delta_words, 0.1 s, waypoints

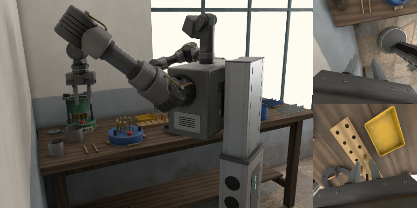R -18 484 1728, 0 100 0, -13 0 99, 26. L -308 262 1096, 0 100 0, 100 0 2, 41. Base. Camera 582, -1 25 97, 100 3 0

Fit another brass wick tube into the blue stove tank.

R down 29 L down 1 tipaway 0 B500500500
